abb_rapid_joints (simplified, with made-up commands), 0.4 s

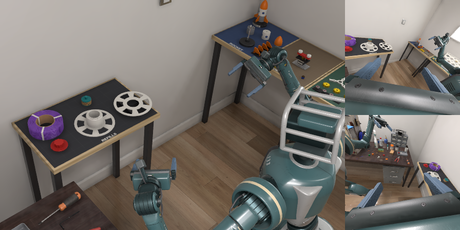R joints 71 47 -21 104 -65 85 -42, 427 -157 393, 19 88 -43, 92 -2 39, 110. L joints 19 63 46 103 -58 95 -11, 350 405 388, 59 -77 -25, -74 -64 20, 110. Torso joints 310. Base. Camera -260 1072 1393, 48 -58 -66, -72 -69 8
T_ROB_R: MoveAbsJ [71.2,47.3,-21.0,104.3,-64.8,85.0,-41.6], v10, fine, tool0;
T_ROB_R: g_MoveTo 110.0;
T_ROB_L: MoveAbsJ [19.2,63.1,46.5,103.3,-58.4,94.5,-10.5], v10, fine, tool0;
T_ROB_L: g_MoveTo 110.0;
Set_torso [309.8];
Set_base [0.0,0.0,0.0];

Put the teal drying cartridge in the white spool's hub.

T_ROB_R: MoveAbsJ [71.2,47.2,-21.1,104.0,-64.9,85.0,-41.7], v150, fine, tool0;
T_ROB_L: MoveAbsJ [19.2,63.1,46.2,103.2,-58.5,94.4,-10.7], v150, fine, tool0;
Set_base [47.1,14.6,-0.3];
